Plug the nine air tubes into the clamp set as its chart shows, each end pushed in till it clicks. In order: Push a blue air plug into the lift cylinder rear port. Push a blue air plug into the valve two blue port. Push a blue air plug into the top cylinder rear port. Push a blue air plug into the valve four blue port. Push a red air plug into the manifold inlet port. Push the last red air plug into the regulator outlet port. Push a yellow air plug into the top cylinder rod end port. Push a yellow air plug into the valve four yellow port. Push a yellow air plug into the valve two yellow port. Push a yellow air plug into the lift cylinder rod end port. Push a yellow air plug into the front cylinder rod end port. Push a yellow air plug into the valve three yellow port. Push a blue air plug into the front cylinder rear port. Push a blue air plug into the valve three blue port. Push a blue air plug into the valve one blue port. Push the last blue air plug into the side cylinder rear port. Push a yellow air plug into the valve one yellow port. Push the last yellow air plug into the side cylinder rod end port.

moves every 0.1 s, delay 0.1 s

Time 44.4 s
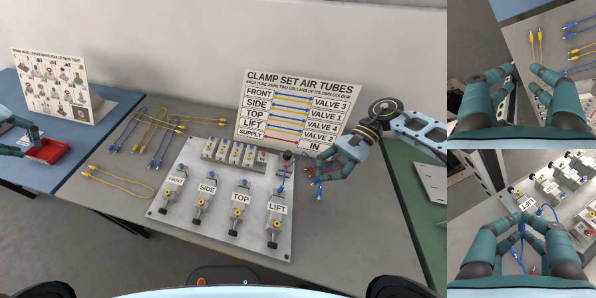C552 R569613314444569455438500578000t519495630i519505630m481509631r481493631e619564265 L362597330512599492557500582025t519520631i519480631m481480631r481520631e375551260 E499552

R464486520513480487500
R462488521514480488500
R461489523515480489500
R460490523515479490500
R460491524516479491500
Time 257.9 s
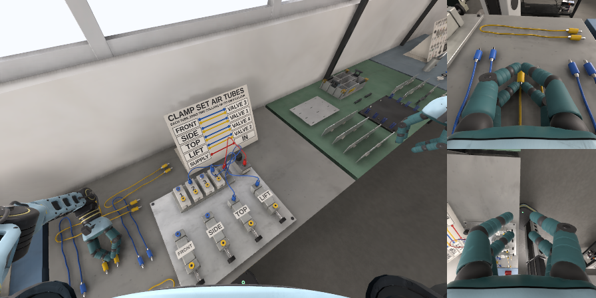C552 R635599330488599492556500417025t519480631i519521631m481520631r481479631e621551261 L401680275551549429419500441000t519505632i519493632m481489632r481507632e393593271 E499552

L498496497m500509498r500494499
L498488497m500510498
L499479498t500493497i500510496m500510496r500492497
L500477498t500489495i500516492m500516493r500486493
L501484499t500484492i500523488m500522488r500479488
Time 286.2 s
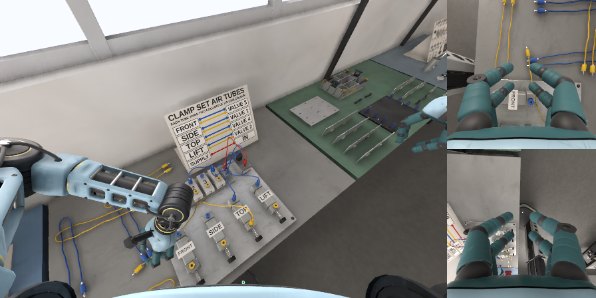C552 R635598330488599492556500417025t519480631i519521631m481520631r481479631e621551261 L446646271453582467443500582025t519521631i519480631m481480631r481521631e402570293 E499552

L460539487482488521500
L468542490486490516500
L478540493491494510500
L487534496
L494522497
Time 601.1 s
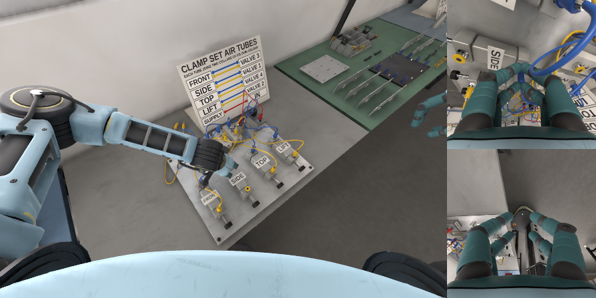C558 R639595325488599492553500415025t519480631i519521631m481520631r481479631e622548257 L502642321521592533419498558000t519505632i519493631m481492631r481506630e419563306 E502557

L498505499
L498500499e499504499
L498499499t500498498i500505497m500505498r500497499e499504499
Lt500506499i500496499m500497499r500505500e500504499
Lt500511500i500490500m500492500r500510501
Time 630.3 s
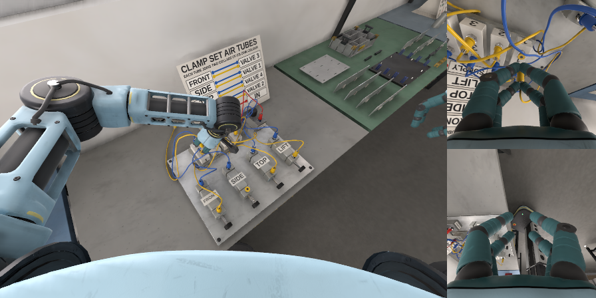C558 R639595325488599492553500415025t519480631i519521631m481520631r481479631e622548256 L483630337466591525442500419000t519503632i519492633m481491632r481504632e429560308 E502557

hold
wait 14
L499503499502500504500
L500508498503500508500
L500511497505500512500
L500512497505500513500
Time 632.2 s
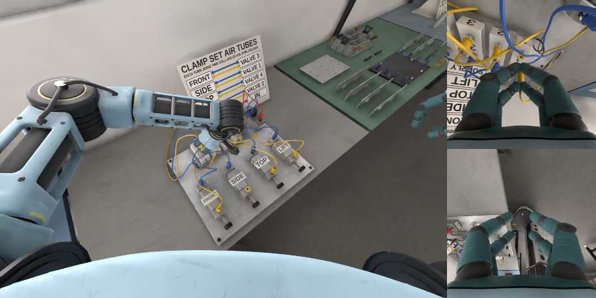C558 R639595325488599492553500415025t519480631i519521631m481520631r481479631e622548256 L483632337460587527442498419000t519503632i519492633m481491632r481504632e433561309 E502557

L500513498504500509500
L499513498502500505500
L498512498
L498510499
L499509499
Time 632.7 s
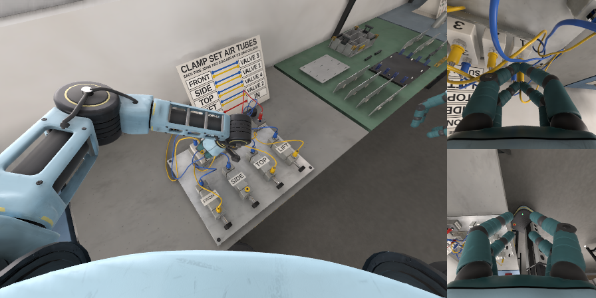C558 R639595325488599492553500415025t519480631i519521631m481520631r481479631e622548256 L483637337452583530442496419000t519503632i519492633m481491632r481504632e439563308 E502557

L499508499
L499506499
L499503499
hold
hold
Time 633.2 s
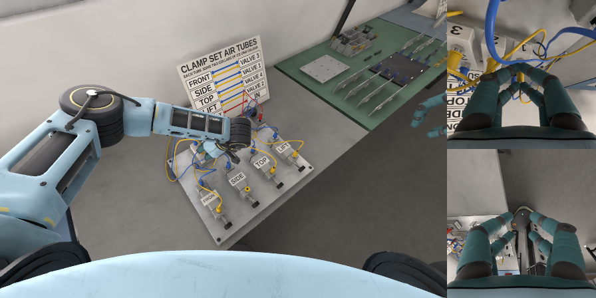C558 R639595325488599492553500415025t519480631i519521631m481520631r481479631e622548257 L483639337452583530442496419000t519503632i519492633m481491632r481504631e439565308 E502557

hold
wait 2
L499505499
L499511499
L499515499
L499516499
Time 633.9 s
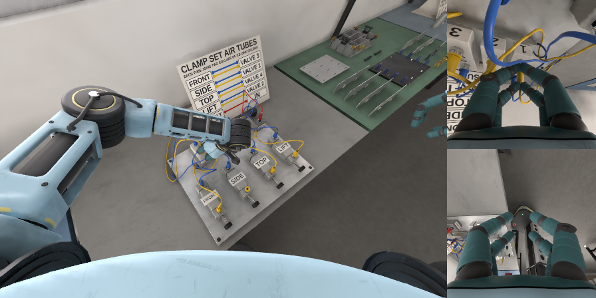C558 R639595325488599492553500415025t519480631i519521631m481520631r481479631e622548257 L483641337452582530442496419000t519503632i519492633m481491632r481504631e440566309 E502557

L498514499
L498510500
L498504500
L498499500r500490496
L498498500t500497498i500509495m500507497r500495498
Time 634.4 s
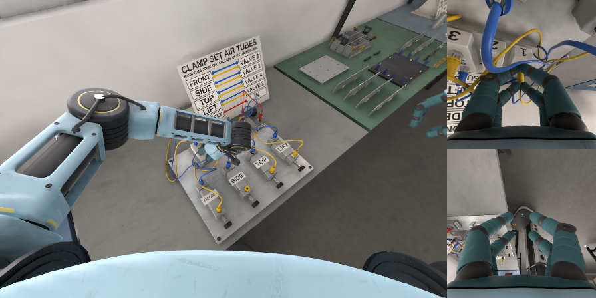C558 R638595326488599492553500415025t519480631i519521631m481520631r481479631e622548258 L483642338452582531442497419000t519503632i519492633m481491632r481505631e441566309 E502557

Lt500507499i500499497m500498499r500505499
Lt500513499i500492498m500492499r500512500
Li500491498m500491499r500513500
L498499499t500508500i500492500r500513501
Li500494500m500496500r500505500
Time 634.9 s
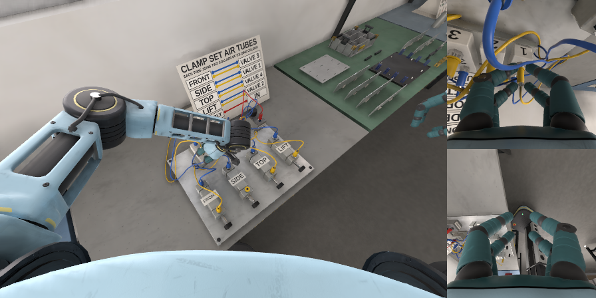C558 R639595325488599492553500415025t519480631i519521631m481520631r481479631e622548256 L483641337452583530442496419012t519515631i519486631m481485631r481515631e440566308 E502557

Li500496500m500499500r500501500
Li500496500
hold
hold
L503487496t500502500i500497500m500498500r500502500
L507474495500499499500
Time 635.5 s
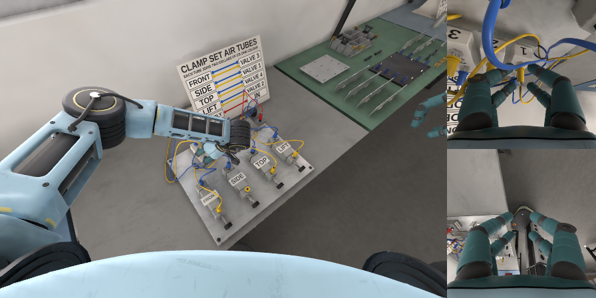C558 R639595325488599492553500415025t519480631i519521631m481520631r481479631e622548256 L483641337453583530442496419020t519517631i519481631m481483631r481517631e440566308 E502557

L508461498497494495500t500502500
L504457503494487490500t500503500i500497500m500497500r500503500
L498463509492481485500i500499500r500502500
L492472513492478482500i500501500
L488480517492476480500i500501500
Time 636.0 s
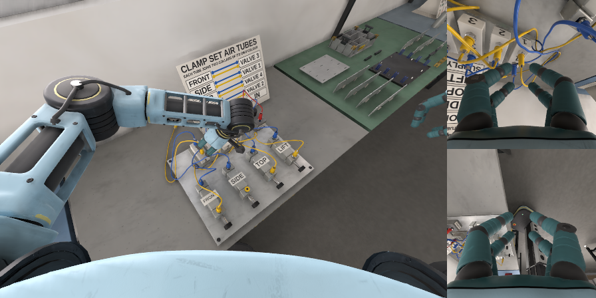C558 R638595325488599492553500415025t519480631i519521631m481520631r481479631e622548256 L485627338459589518454497411027t519521631i519478631m481479631r481521631e434559309 E502557

L485484520493476479500
L482487522495475478500
L479489524497475477500
L476491525499475477500
L474493527500476477500
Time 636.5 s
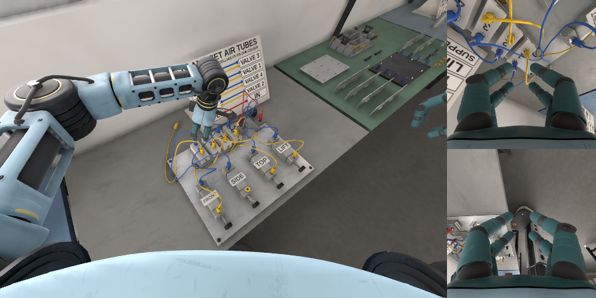C558 R639595325488599492553500415025t519480631i519521631m481520631r481479631e622548256 L481621345482598501483498401026t519521631i519479631m481479631r481521631e423560307 E502557

L472495528501476478500
L470497528503476478500
L470500528505475478500
L469502528506475478500
L468505528508475478500
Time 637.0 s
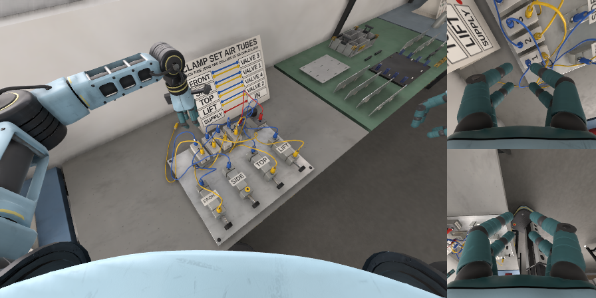C558 R639595325488599492553500415025t519480631i519521631m481520631r481479631e622548256 L470620358518598503521499402026t519521631i519479631m481479631r481521631e406564300 E502557

L468507527509476479500
L468510526511476480500
L470512524512475481500
L471515522514475481500
L473517520515475482500
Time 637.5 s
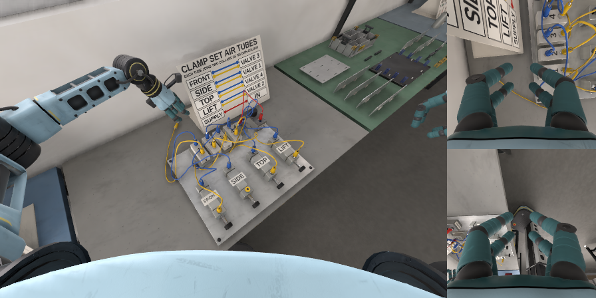C558 R639595325488599492553500415025t519480631i519521631m481520631r481479631e623548256 L459622370539589522551499414026t519521631i519479631m481479631r481521631e397568292 E502557

L475519517516475483500
L477521515517475485500
L480521512518476486500
L483521510518477488500
L488520507517480489500
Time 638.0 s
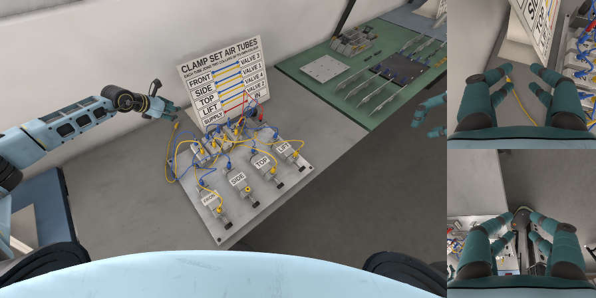C558 R639595325488599492553500415025t519480631i519521631m481520631r481479631e623548256 L449630379544570556578500438026t519521631i519479631m481479631r481521631e389574282 E502557

L491521505516482491500
L494523504514486493500
L494528503511489495500
L494531502507493497500e520540487
L496530501e519532491
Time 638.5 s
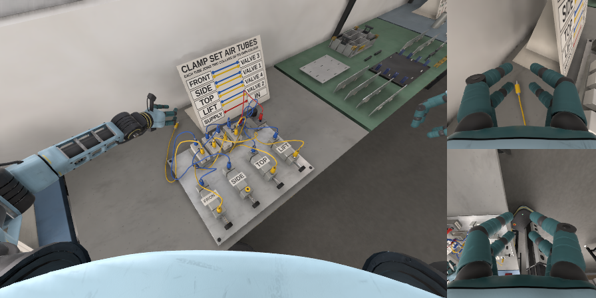C558 R639595325488599492553500415025t519480631i519521631m481520631r481479631e623548257 L445638383536551578591500458026t519521631i519479631m481479631r481521631e390586275 E502557

L498522499e514521495
Le508511498
hold
hold
hold
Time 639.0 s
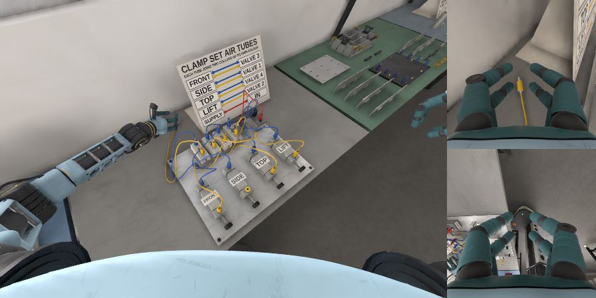C558 R639595325488599492553500415025t519480631i519521631m481520631r481479631e623548256 L443647383534549581592500461026t519521631i519479631m481479631r481521631e395594273 E502557

hold
hold
L500512501500499500500t500497499i500504499m500503499r500496499
L500524502t500490497i500515495m500515495r500485495e517515502
L500531501t500497499i500505499m500505499r500495499e520518502
L500528500t500489496i500516494m500516494r500484494e518516501
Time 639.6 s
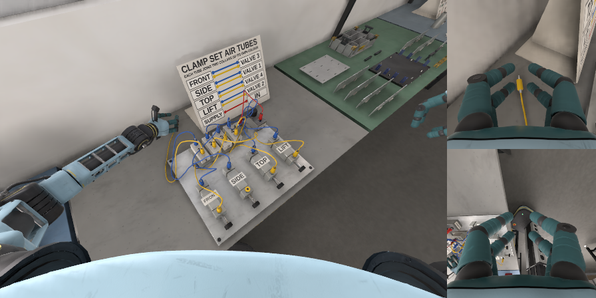C558 R639595325488599492553500415025t519480631i519521631m481520631r481479631e623548257 L444653384533549581593500462011t519515629i519487629m481487628r481512629e399598273 E502557

L500522499t500500501i500500501m500500501r500500501
L499517498t500494498i500509497m500509497r500491497
L499511499t500506503i500491504m500491504r500510504
L499507499
Lm500490504
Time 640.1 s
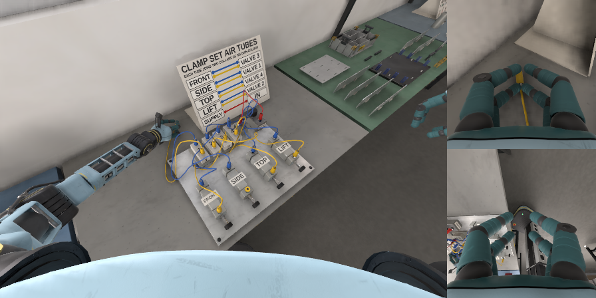C558 R639595325488599492553500415025t519480631i519521631m481520631r481479631e623548257 L444660384533548581593500462011t519515630i519488630m481487629r481513630e402601274 E502557

Lt500503501
Lm500496501r500504501
Lm500496501
Li500499500r500504501
Lm500496501
Lt500495500i500505500m500503501r500497501
Li500505500
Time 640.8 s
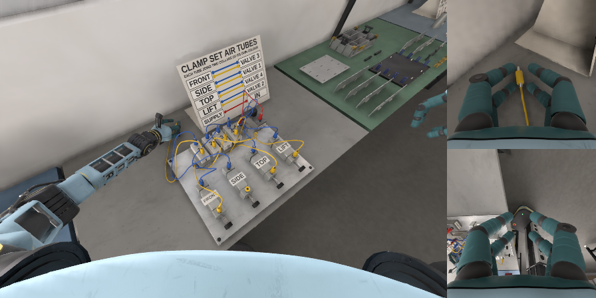C558 R639595325488599492553500415025t519480631i519521631m481520631r481479631e622548257 L444660384533548581593500462019t519517631i519483631m481483631r481517631e402601274 E502557

Lt500495500m500504500r500496500
Lt500495500i500505500m500506500r500494500
Lt500495500i500505500m500506500r500494500
Lt500495500i500505500m500506500r500494500
Lt500495500i500505500m500506500r500494500
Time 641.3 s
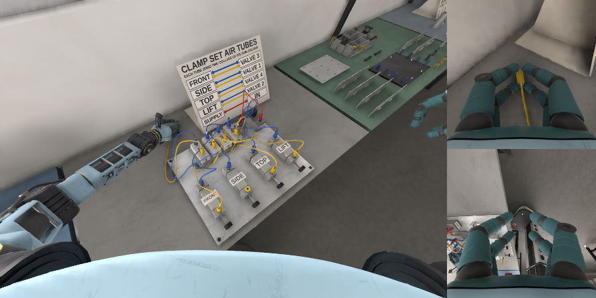C558 R639595325488599492553500415025t519480631i519521631m481520631r481479631e622548257 L444660384533548581593500462003t519509631i519490631m481488632r481512632e402601274 E502557

Lt500495500i500505500m500507499r500493499
Lt500495500i500505500m500505499r500493499
Lt500494500i500506500m500502499r500492499
L500500498i500507499
L499495498t500495499r500492499
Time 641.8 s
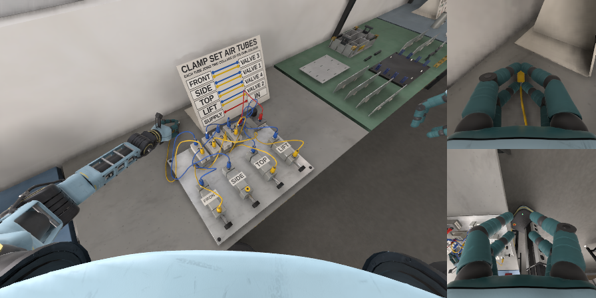C558 R639595325488599492553500415025t519480631i519521631m481520631r481479631e622548257 L444659384533548581593500462000t519505633i519492633m481489632r481507633e402601274 E502557

L499487499t500493496i500510495m500511496r500491496
L498478499t500488494i500517492m500518493r500485493
L499477499t500484491i500524487m500525488r500479488
Lt500484491i500525486m500526487r500478487
hold
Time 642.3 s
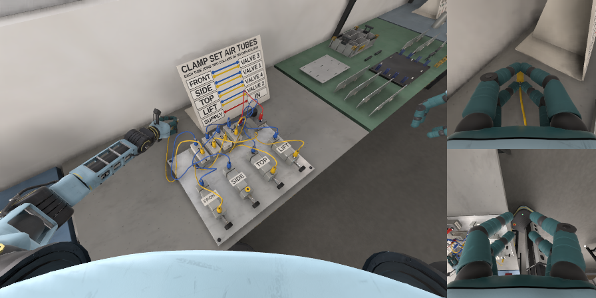C558 R639595325488599492553500415025t519480631i519521631m481520631r481479631e623548256 L444653384533549581593500462000t519504632i519493633m481490633r481506633e400600272 E502557

L500498499
hold
hold
hold
hold
hold
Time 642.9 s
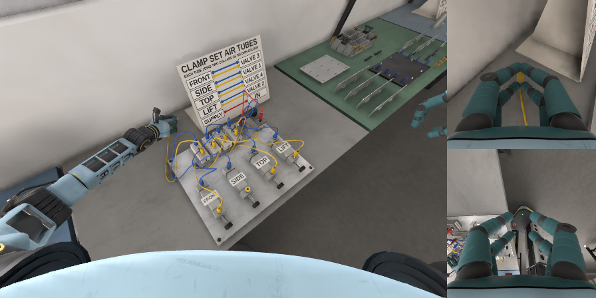C558 R639595325488599492553500415025t519480631i519521631m481520631r481479631e623548257 L444653384533549581593500462000t519503632i519493633m481490632r481506633e399600272 E502557

hold
hold
L500499498
hold
hold
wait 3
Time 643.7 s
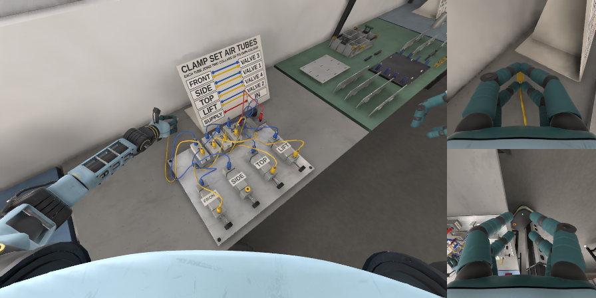C558 R639595325488599492553500415025t519480631i519521631m481520631r481479631e623548257 L444652384533549581593500462000t519503632i519493633m481490632r481506633e399600272 E502557

hold
hold
hold
hold
hold
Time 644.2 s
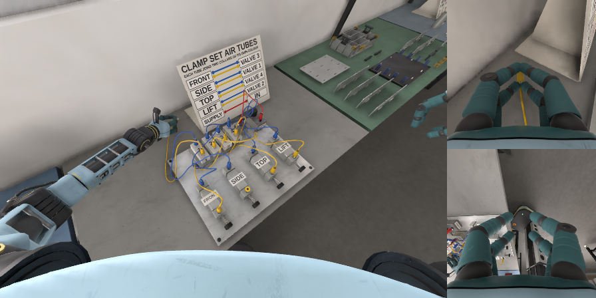C558 R639595325488599492553500415025t519480631i519521631m481520631r481479631e623548257 L444652384533549581593500462000t519503632i519493633m481490632r481506633e399600272 E502557

hold
hold
hold
hold
hold
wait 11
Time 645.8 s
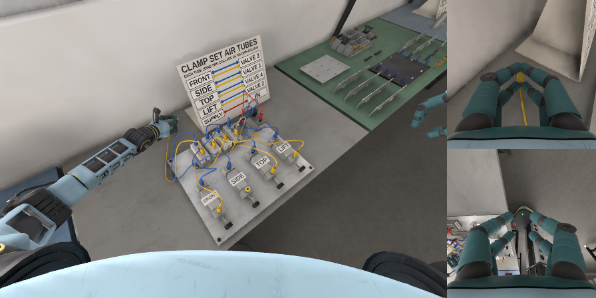C558 R639595325488599492553500415025t519480631i519521631m481520631r481479631e623548257 L444652384533549581593500462000t519503632i519493633m481491632r481506633e399600272 E502557

hold
hold
hold
hold
hold
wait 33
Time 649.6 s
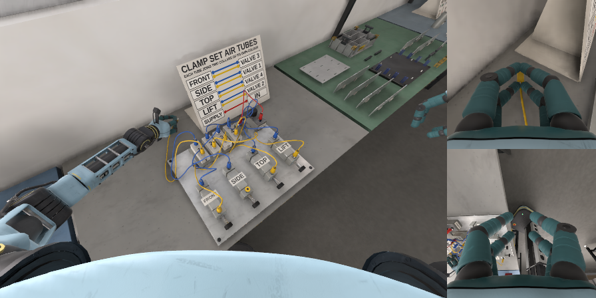C558 R639595325488599492553500415025t519480631i519521631m481520631r481479631e623548257 L444652384533549581593500462000t519503632i519493633m481491632r481506633e399600272 E502557

hold
hold
hold
hold
hold
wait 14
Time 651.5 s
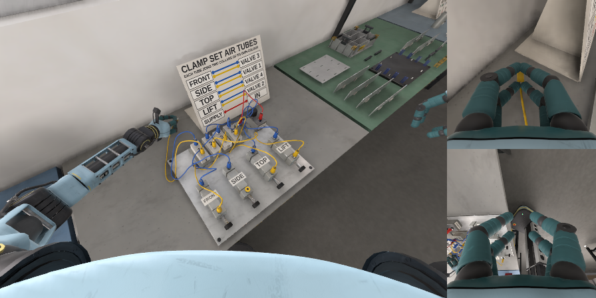C558 R639595325488599492553500415025t519480631i519521631m481520631r481479631e623548257 L444652384533549581593500462000t519503632i519493633m481491632r481506633e399600272 E502557

hold
hold
hold
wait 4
Lr500477487
hold
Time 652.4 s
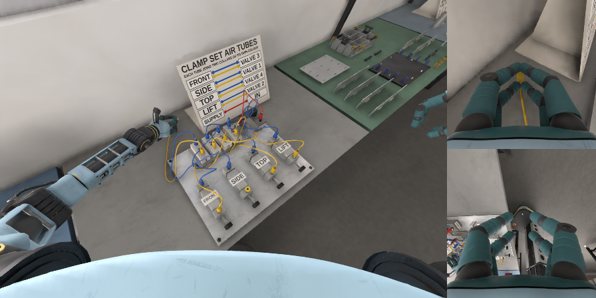C558 R639595325488599492553500415025t519480631i519521631m481520631r481479631e623548257 L444652384533549581593500462000t519503632i519493633m481491632r481506633e399600272 E502557

hold
L499500499
hold
hold
hold
hold
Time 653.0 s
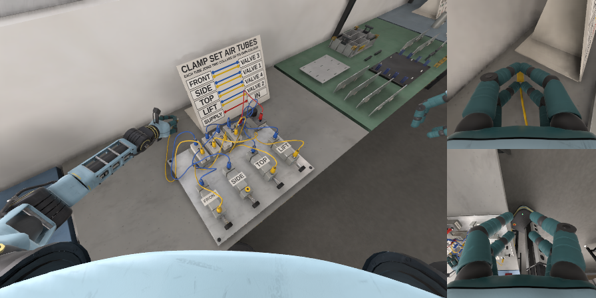C558 R639595325488599492553500415025t519480631i519521631m481520631r481479631e623548257 L444653384533549581593500462000t519503632i519493633m481491632r481506633e399600272 E502557

hold
hold
hold
hold
hold
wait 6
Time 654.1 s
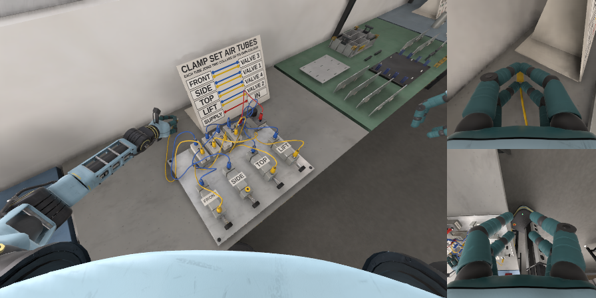C558 R639595325488599492553500415025t519480631i519521631m481520631r481479631e623548256 L444653384533549581593500462000t519503632i519493633m481491632r481506633e399600272 E502557

hold
hold
hold
hold
hold
hold
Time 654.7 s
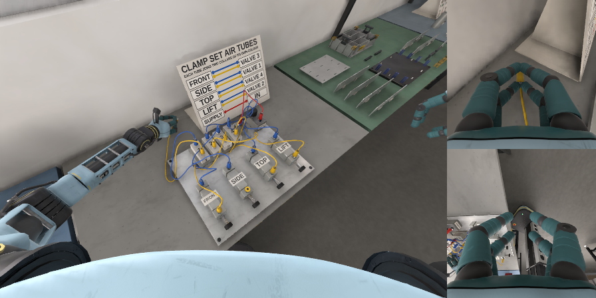C558 R639595325488599492553500415025t519480631i519521631m481520631r481479631e623548256 L444653384533549581593500462000t519503632i519493633m481491632r481506633e399600272 E502557

hold
hold
hold
hold
hold
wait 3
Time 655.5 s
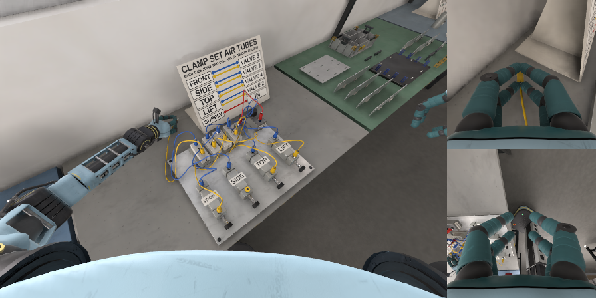C558 R639595325488599492553500415025t519480631i519521631m481520631r481479631e623548256 L444653384533549581593500462000t519503632i519493633m481491632r481506633e399600272 E502557

hold
hold
hold
hold
hold
hold
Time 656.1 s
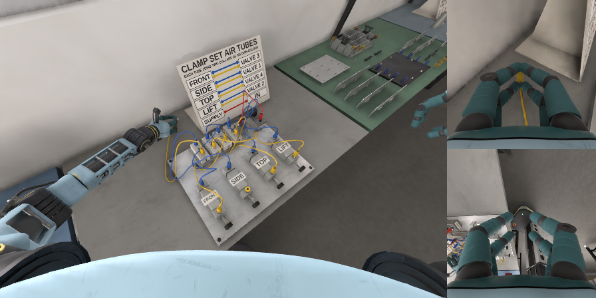C558 R639595325488599492553500415025t519480631i519521631m481520631r481479631e623548257 L444653384533549581593500462000t519503632i519493633m481491632r481506633e399600272 E502557

hold
hold
hold
hold
hold
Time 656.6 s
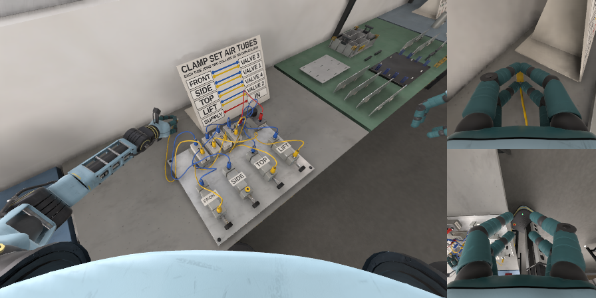C558 R639595325488599492553500415025t519480631i519521631m481520631r481479631e623548256 L444653384533549581593500462000t519503632i519493633m481491632r481506632e399600272 E502557

hold
hold
hold
hold
hold
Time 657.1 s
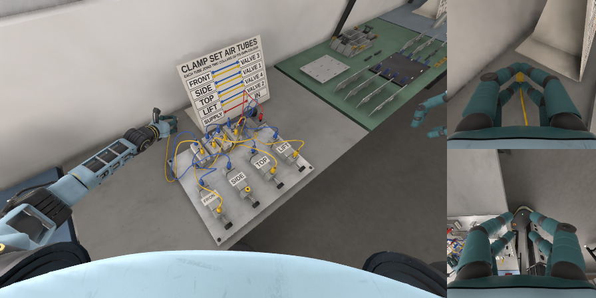C558 R639595325488599492553500415025t519480631i519521631m481520631r481479631e623548257 L444653384533549581593500462000t519503632i519493633m481491632r481506632e399600272 E502557

L499491497
L498481494
L496463487
L494449479
L494440471
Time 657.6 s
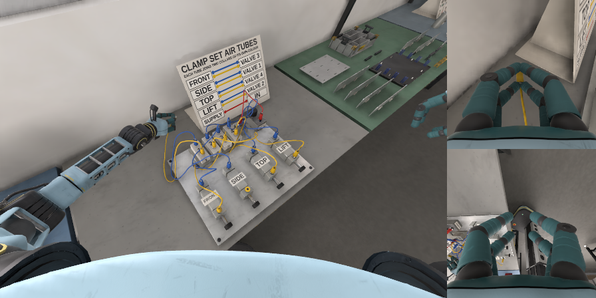C558 R639595325488599492553500415025t519480631i519521631m481520631r481479631e622548256 L443646381533549581593500462000t519503632i519493633m481491632r481506632e397599269 E502557

L494438465
L496441460499503501500
L500445457497507501500
L504455459494512502500
L507464464492516503500t500485492i500524487m500522488r500479488
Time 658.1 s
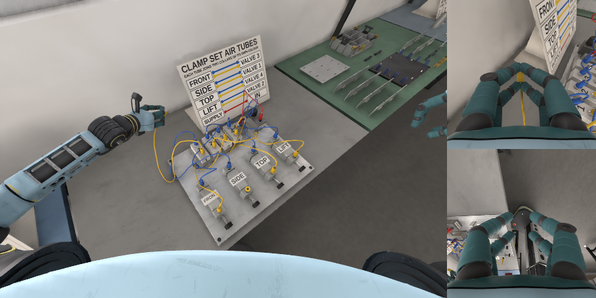C558 R639595325488599492553500415025t519480631i519521631m481520631r481479631e623548257 L441621367535550579591501459000t519503632i519493633m481492632r481505632e383588259 E502557

L508473469491518505500t500489495i500518491m500516492r500486492
L509478472490520506500t500492497i500513494m500511495r500490495
L512480472489522507500
L516481471489524508500t500490495i500515493m500513494r500488494
L519482470489526509500
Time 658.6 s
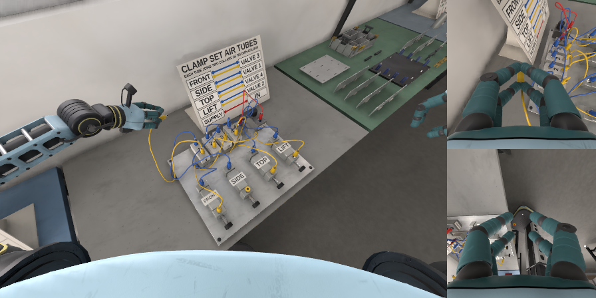C558 R639595325488599492553500415025t519480631i519521631m481520631r481479631e623548257 L446610353549565558576501435000t519504632i519493633m481492632r481505632e375569258 E502557

L522483470490526510500i500516493m500514494r500487494
L524485470490526511500t500489495i500517492m500515493r500486493
L526487470491526512500t500488494i500519491m500516492r500484492
L529489470492526512500t500487494i500520490m500517491r500483491
L531491470493526513500t500487493i500521489m500519490r500482490
